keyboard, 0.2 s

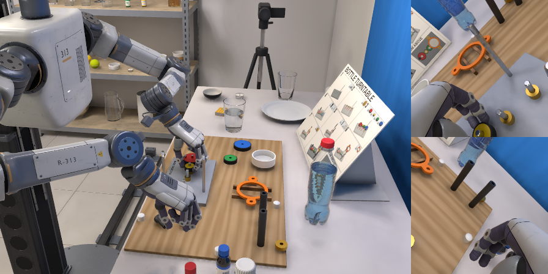R -62 587 710, 0 100 0, 100 0 0, 22, tips 15 29 124, 24 66 125, 6 66 125, -10 40 66, -21 39 60. L -48 640 1041, 0 100 0, -94 0 34, 28, tips 15 -25 124, 24 -66 126, 6 -68 125, -10 -42 56, -22 -42 51. Camera 689, 0 46 89, 100 0 0

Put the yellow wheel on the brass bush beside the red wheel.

L> d2 r17 w2 z13 thumb 0 10 0 index 0 -11 -1 middle 0 -10 0 ring 0 0 2 little 0 0 2
